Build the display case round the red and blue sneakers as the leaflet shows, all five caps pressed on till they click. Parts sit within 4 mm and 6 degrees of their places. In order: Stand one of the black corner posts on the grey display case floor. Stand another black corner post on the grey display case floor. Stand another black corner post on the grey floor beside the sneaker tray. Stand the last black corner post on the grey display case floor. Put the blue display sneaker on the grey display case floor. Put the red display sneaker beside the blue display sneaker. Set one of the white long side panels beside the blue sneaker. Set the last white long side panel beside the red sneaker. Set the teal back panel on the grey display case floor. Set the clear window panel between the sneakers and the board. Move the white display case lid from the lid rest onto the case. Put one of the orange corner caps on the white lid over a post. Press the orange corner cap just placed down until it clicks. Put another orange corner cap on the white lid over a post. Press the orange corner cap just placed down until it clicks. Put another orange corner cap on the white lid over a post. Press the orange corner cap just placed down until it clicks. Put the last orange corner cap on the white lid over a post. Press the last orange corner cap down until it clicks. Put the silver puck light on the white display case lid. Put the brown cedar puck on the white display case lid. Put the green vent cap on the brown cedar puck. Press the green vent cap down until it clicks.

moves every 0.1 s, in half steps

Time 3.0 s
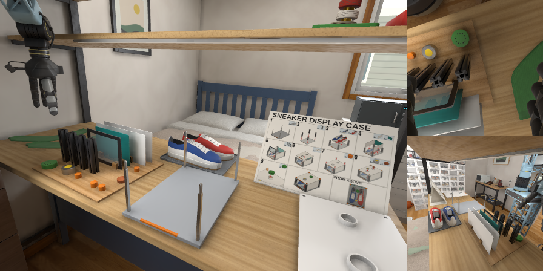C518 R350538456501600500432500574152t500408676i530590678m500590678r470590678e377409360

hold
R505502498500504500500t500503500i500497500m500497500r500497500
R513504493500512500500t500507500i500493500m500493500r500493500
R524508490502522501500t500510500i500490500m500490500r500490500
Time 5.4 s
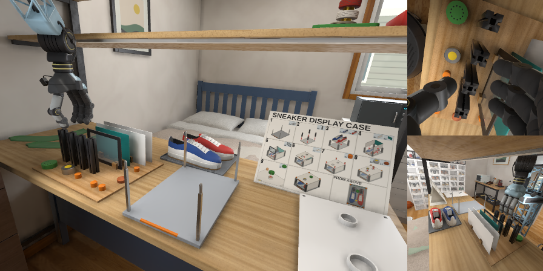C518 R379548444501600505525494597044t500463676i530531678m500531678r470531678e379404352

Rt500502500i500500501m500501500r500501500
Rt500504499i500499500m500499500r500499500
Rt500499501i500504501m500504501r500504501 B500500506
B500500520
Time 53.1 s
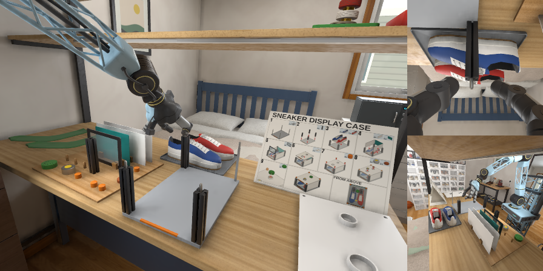C518 R478551436528572563410497544042t500466676i530623659m500532678r470625657e392449314

R455468508500514500500
R453470508500514500500
R442474513500512500500
R436476518500512500500
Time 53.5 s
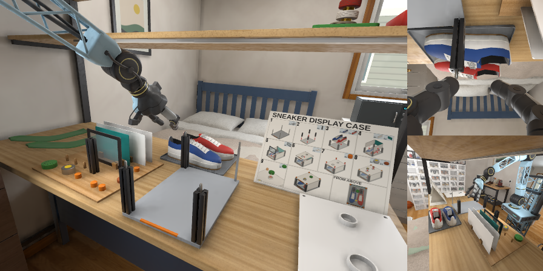C518 R466544438534572560415496553042t500466676i530623659m500532678r470625657e384448309

R427478524499510502500i500503497
R413478527498508503500
R397478528497506505500
R390478528497504505500
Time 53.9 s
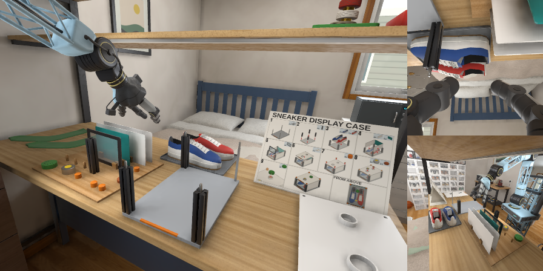C518 R448540444536573558418495557042t500466676i530622659m500532678r470625657e379447306

R389482522495504507500
R388488517495504507500
R385492510495504507500
R384496502497506505500
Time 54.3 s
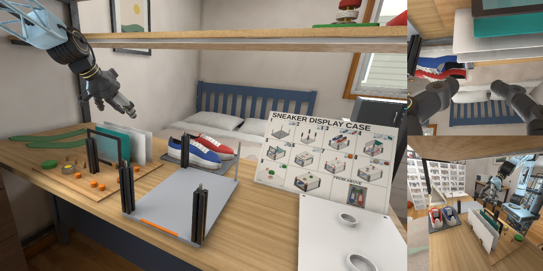C518 R425537447535576554420494560042t500466676i530622659m500532678r470625657e376447304

R386504491497508505500
R390518479498510503500
R398528465498512503500
R407540452499514502500
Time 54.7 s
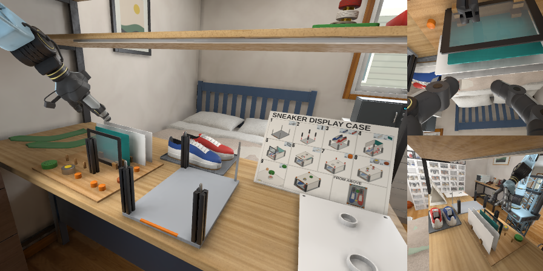C518 R403541442538577551425493566042t500466676i530622659m500532678r470625657e373446300

R421550439500514500500
R438560435502508497500
R459564437503498495500
R483568444503484495500
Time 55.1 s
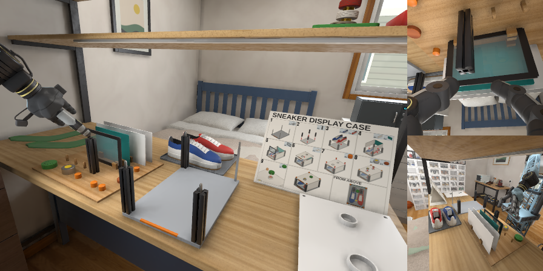C518 R392551431542575551428493569042t500466676i530622659m500532678r470625657e370446294

R501566457502474494500
R517552473502466494500
R522538489502466497500
R521522498501474498500
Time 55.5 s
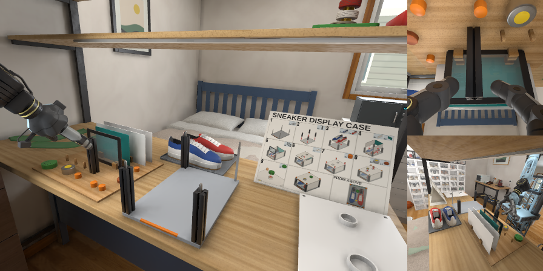C518 R394563425531573561413496550042t500466676i530622659m500532678r470625657e370446289

R513512502500482500500
R506506502500490500500
hold
hold
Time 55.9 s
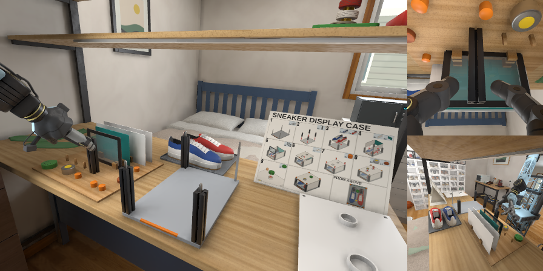C518 R396564425528573563411496544042t500466676i530622659m500532678r470625657e370446288

hold
R500502503
R505514511500498500500
R509530521
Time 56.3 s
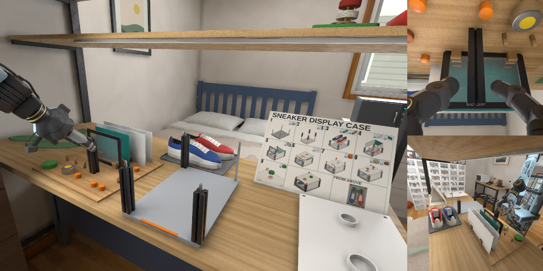C518 R396565426528573563410496544042t500466676i530622659m500532678r470625657e370446290

R512540525502498501500
R512540525
R508530520500498500500
R504520515
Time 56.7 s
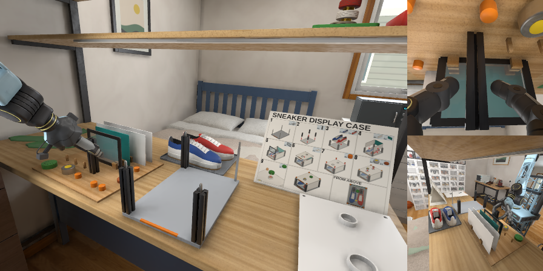C518 R398573431527573563410495543042t500466676i530622659m500532678r470625657e373446301

hold
R502502501
hold
hold
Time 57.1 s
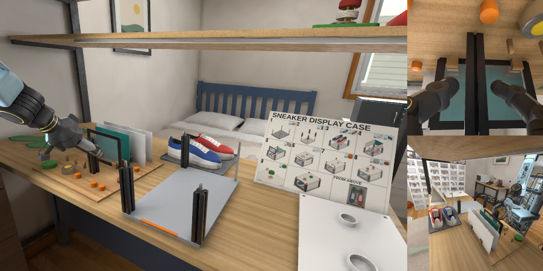C518 R398574432527573563410496543042t500466676i530622659m500532678r470625657e373446303

hold
Rt500504500i500502498m500496500
Rt500508500m500493500
Rt500511500m500490500
Rt500503499m500495499
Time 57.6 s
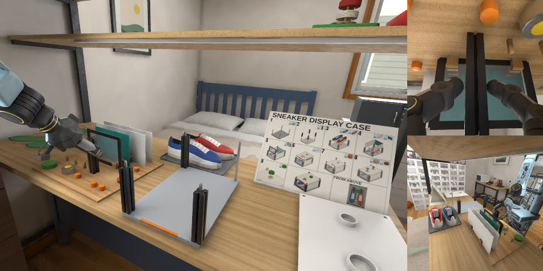C518 R398574432527573563410496543030t500472676i530621660m500526678r470625657e373446303

Rt500512496i500501499m500481494r500495504
Rt500502500i500503497m500498500r500501500
Rt500501500m500499500r500501500
Rt500512496i500502498m500483494r500498502
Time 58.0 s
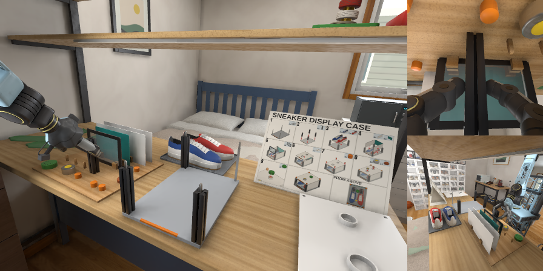C518 R398574432527573563410496543023t500475676i530620661m500522678r470625657e373446303

Rt500523490i500498502m500467483r500493506
Rt500526488i500494505m500462479r500490508
R500488500t500524489i500493506m500465481r500492506
R501468498t500524490i500492506m500465482r500495504
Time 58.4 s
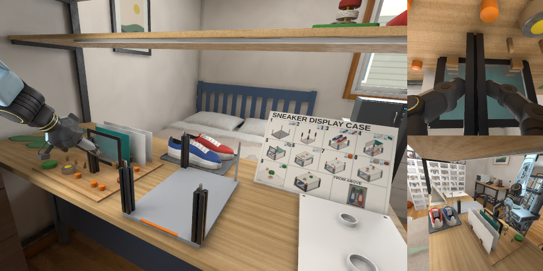C518 R398573432527573563410496543019t500477675i530614666m500519677r470610669e373446302

R507452497i500494504r500498501
R520446497500502500500i500495503m500464482
R537448496500504500500i500496503r500499500
R565452492497506500500i500494503r500495503
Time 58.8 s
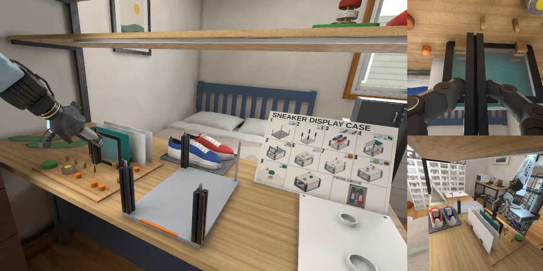C518 R404562431528573563411496544019t500477675i530609670m500519677r470608670e371446294

R589458489497508500500m500465482r500493504
R604462488497510500500i500499500r500493504
R607464487498510499500
R607468487498510499500i500508495r500496502
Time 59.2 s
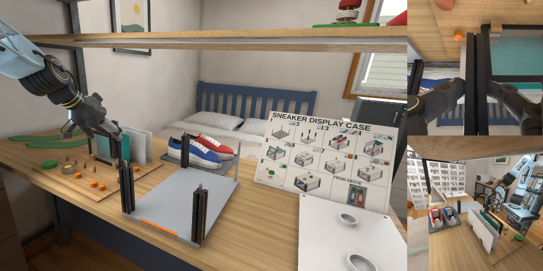C518 R424555428531574559414496550019t500477675i530600675m500519677r470601674e373446291

R607468490500512500500
R607468490500512500500
R609468491500510500500r500497501
R609468494503508500500
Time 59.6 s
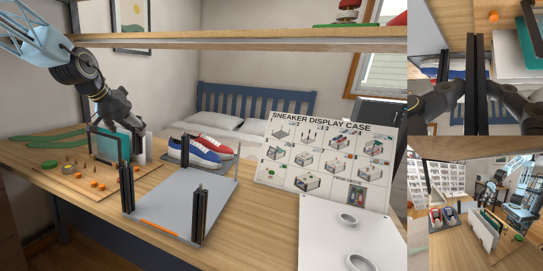C518 R446549426535574557417495556019t500477675i530603673m500519677r470598675e376446293

R609468498503508500500
R606468502504504498500r500498501
R606470502506500499500
R603472499
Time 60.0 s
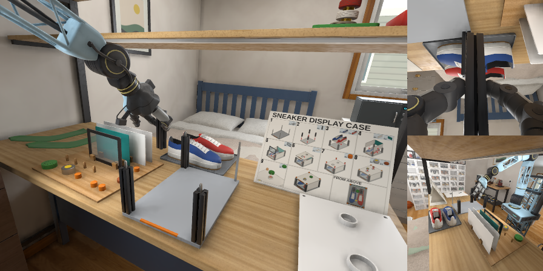C518 R465543426536573558419494558019t500477675i530603673m500519677r470596676e379446299

R598472500503496500500
R598474500501492498500
R606472499501490498500e533508550
R612474498501490498500
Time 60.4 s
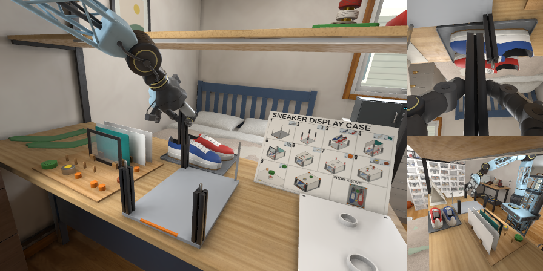C518 R486538426533573560416493554019t500477675i530604673m500519677r470595676e383447308

R620470496501490498500
R640466496501488498500
R633470496500488497500
R614474497500488497500
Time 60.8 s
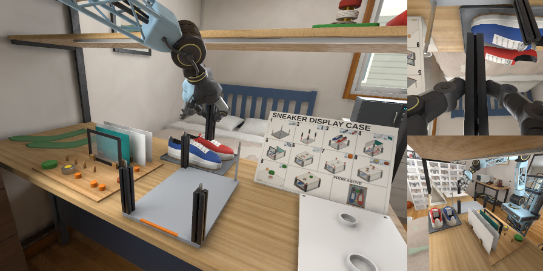C518 R511532424529573562412495547019t500477675i530604673m500519677r470595676e395451320

R608476496498490499500
R608484496498490499500
R598488496501492498500e570534547
R576500497501494498500
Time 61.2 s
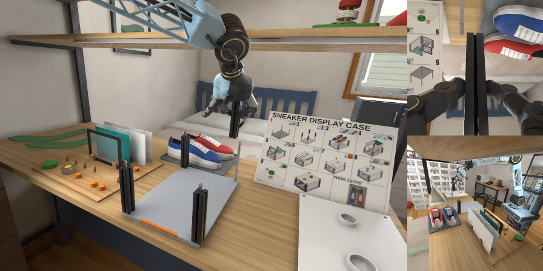C518 R532529423524574563409495541019t500477675i530604673m500519677r470595676e410457330

R546512498501496498500
R520514499
hold
hold
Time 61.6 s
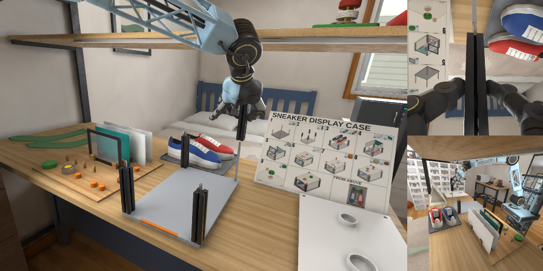C518 R536531423524573564408496539019t500477675i530604673m500519677r470595676e415460333

hold
hold
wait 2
R497500500
hold
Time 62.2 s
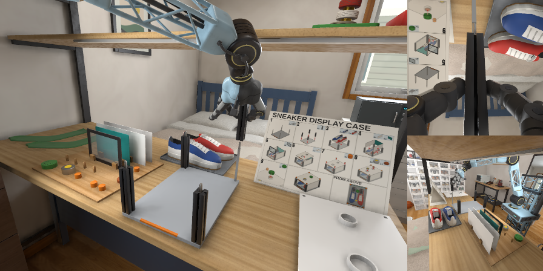C518 R536531423524573564408496540019t500477675i530604673m500519677r470595676e415460333

hold
hold
R500502503
R500506503498498499500
R500508503
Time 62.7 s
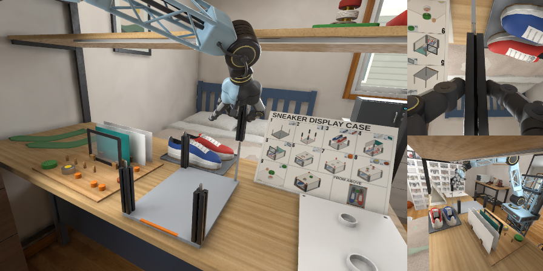C518 R535531424524573563408496539019t500477675i530604673m500519677r470595676e415460333

R499510502
R498512499
R500518500
R500526500
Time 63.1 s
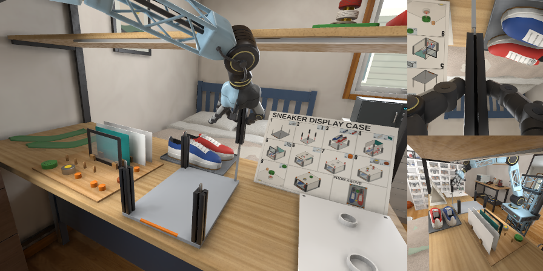C518 R535535424524574563408497539019t500477675i530604673m500519677r470595676e415460334

R500532500
R500528500
R500520500
R500516500
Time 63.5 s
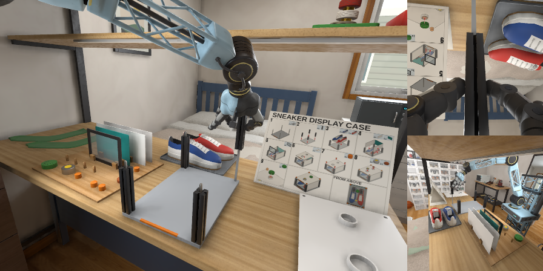C518 R536540424524574563408496539019t500477675i530604673m500519677r470595676e416461334

R498516499
hold
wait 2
R500500500
hold
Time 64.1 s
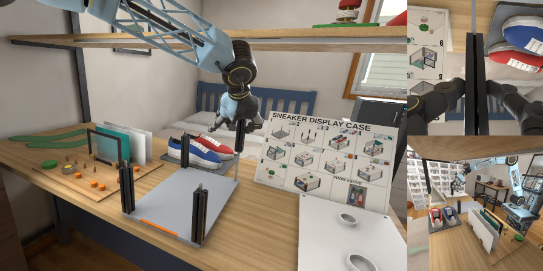C518 R535542424524574563408497539019t500477675i530604673m500519677r470595676e417461334

R500512500
R500534500
R500560500
R499580502e519514518
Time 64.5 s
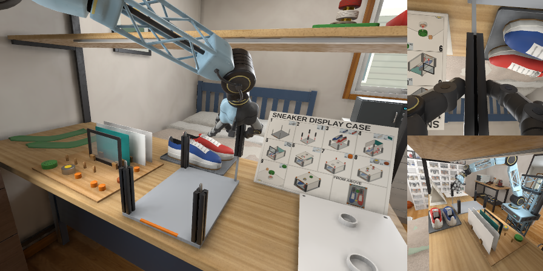C518 R536546424524574563408497539019t500477675i530604673m500519677r470595676e418462335

R498590499500500503500
R500594500
R498582499
R497564500
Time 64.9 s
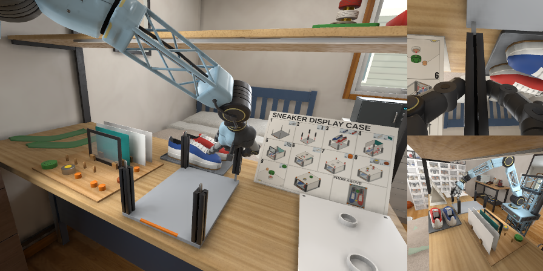C518 R536566424523574563408495539019t500477675i530604673m500519677r470595676e424466338

R498542499
R498530499
R497518500
R497506500
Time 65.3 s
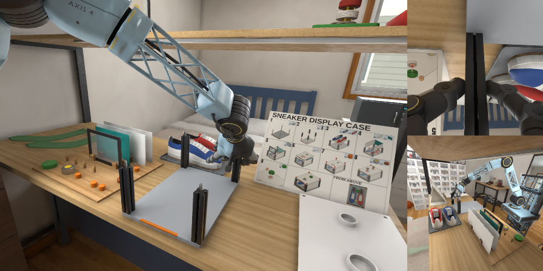C518 R536573424523574564408495539019t500477675i530604673m500519677r470595676e426467339

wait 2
Rt500519492m500472487
Rt500510499m500484495r500499500
Rt500484508i500497501m500511506r500498501
Rt500452508i500491504m500547508r500497502
Rt500439502i500494502m500565502r500497501
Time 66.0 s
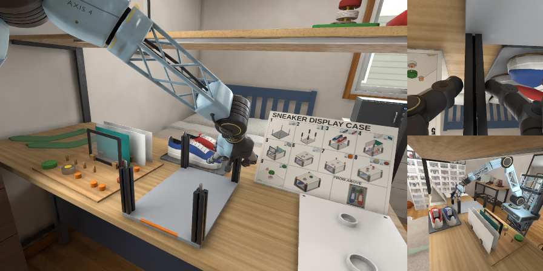C518 R535573424523574564408495539028t500471679i530600675m500523680r470594677e426467339

R502498501t500447496i500499500m500556497r500497501
Rt500466492i500501499m500531493
Rt500483494i500501498m500514495
Rt500491496i500503497
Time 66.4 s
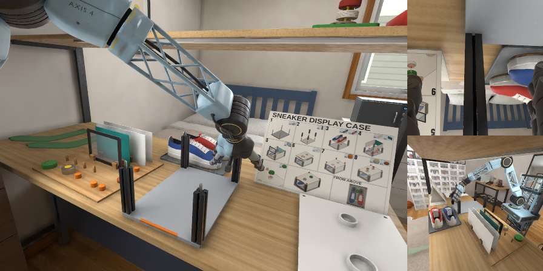C518 R535573424523574564408495539152t500412678i530588681m500587679r470591678e427467339

R500496497t500497498i500501497m500502499r500498500
R495480487t500503499i500499497m500496500r500495500
R491460474t500507500i500494497m500492500r500492500
R488444465t500509499i500493497m500490499r500490499
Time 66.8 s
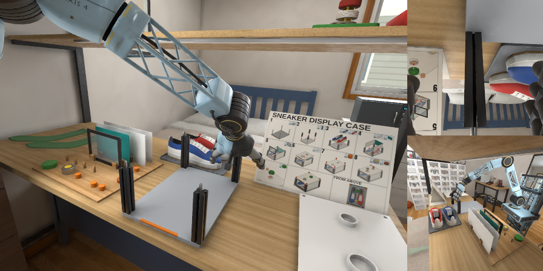C518 R534570421523574564408495539149t500413677i530584680m500585679r470585679e424465337

R489440468497500500500t500510499i500493498m500490499r500490499e465476480
R490438490492496501500t500509499i500492499m500490499r500490499e471486499
R492438526487490505500t500507500i500491500m500490500r500490500e484502523
R497458567477484508500t500506500i500490500m500489500r500489500
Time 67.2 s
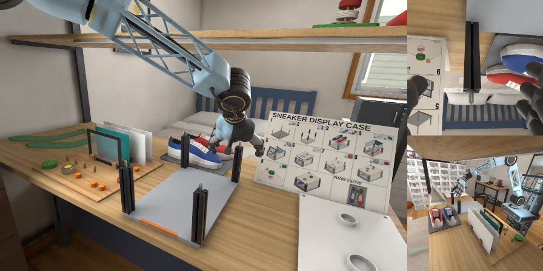C518 R532557419520577561407496536125t500423676i530574678m500572678r470572678e419462335

R500482598471480509500t500507500i500489500m500489500r500489500
R497514613471474506500t500507500i500488500m500488500r500488500
R492536609475472504500t500508499i500488500m500488500r500488500
R485554602477470501500t500508499i500488500m500488500r500488500
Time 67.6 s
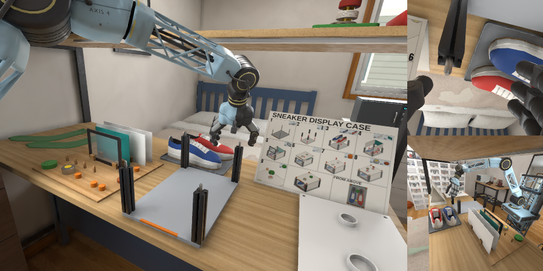C518 R532557436508587548403497523107t500430676i530562678m500560678r470560678e427474353

R476560596477468501500t500509499i500490500m500495500r500494500
R469554589477470501500t500509500i500495500m500495500r500495500e527580580
R467538582477472498500t500510500i500496500e516578578
R459514576473476496500t500506500i500499500m500499500r500499500e508576576
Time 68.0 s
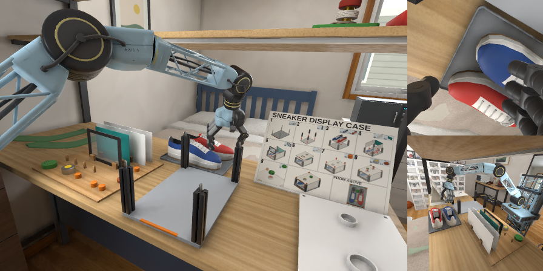C518 R526568457498595531400498500087t500440676i530551678m500551678r470551678e433491369

R456494569471480496500t500507500i500494500m500495500r500495500
R455478557471484496500t500500501i500499500m500499500r500499500
R452474547473486496500t500502500
R446472538475488494500t500505500i500499500m500499500r500499500
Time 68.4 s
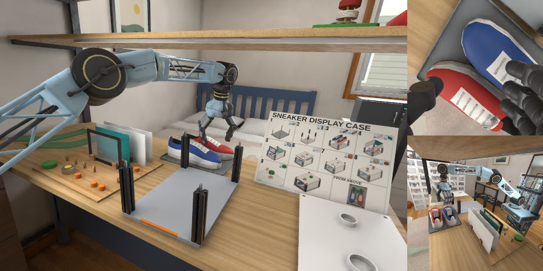C518 R518566468498599513401499489080t500445676i530548678m500548678r470549678e435506381

R425478530473484493500t500516499i500493500m500493500r500493500
R408484523473480493500t500501500i500501500m500501500r500501500
R410492517474474492500t500502500i500501500m500501500r500501500
R428500513477470491500t500495500i500504500m500504500r500504500
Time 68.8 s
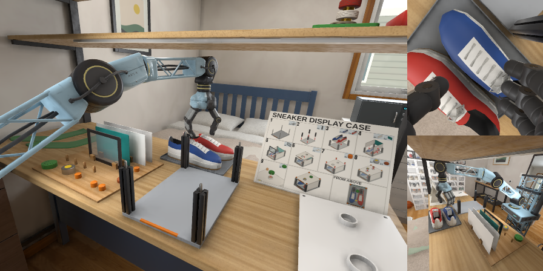C518 R501562474503600493403501475073t500451676i530547678m500547678r470547678e427510390

R448508512479468492500
R459506513481468492500i500502500
R469506510482466490500
R474506509485466490500
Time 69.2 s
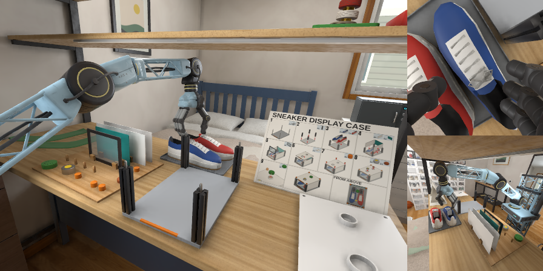C518 R492563477512598481412502453077t500449676i530549678m500549678r470549678e419512394

R478504507486466488500e446486514
R484506506488466486500e444480510
R483506503489464488500
R490506498491464489500
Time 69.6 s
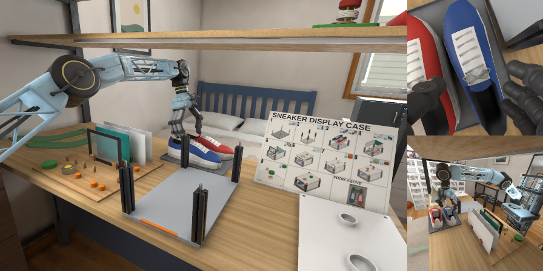C518 R488564478525594477426503433077t500449676i530549678m500549678r470549678e409508396

R493504495491466489500e465454480
R493504495494470488500e489448468
R496506495494470488500e508442454
R495504494494468488500e517442448
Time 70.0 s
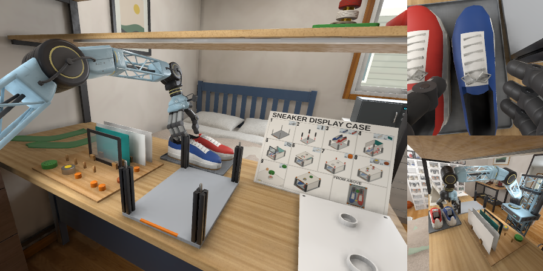C518 R488565477536591479441504419077t500448676i530549678m500549678r470549678e405498390

R496502495495472489500e518452454
R495502497497478493500e513466465
R497500498500488497500
hold
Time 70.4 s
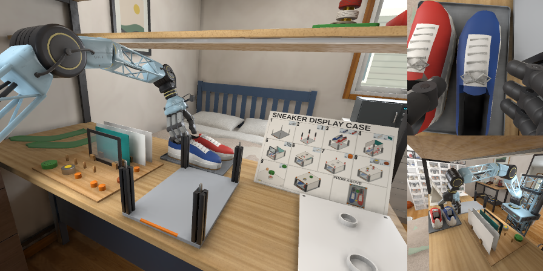C518 R487566476545588483458504409077t500448676i530549678m500549678r470549678e408491384

hold
hold
R501522498
R501544498
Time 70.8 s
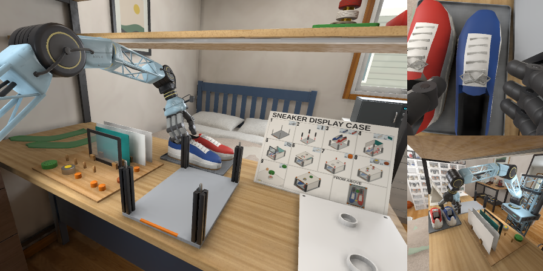C518 R487568476545588484458505409077t500448676i530549678m500549678r470549678e408490383

R500558500
R500552500
R500540500
R500528500
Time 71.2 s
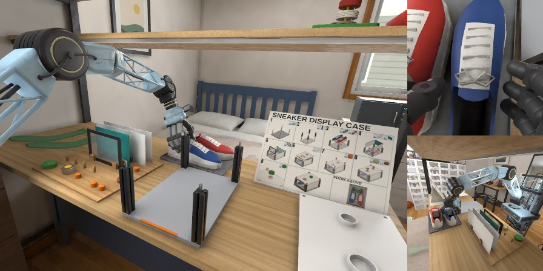C518 R487578476545588483458505409077t500448676i530549678m500549678r470549678e408492385

R500514500
hold
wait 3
Rt500502500i500498500m500498500r500498500
Rt500505500i500495500m500495500r500495500
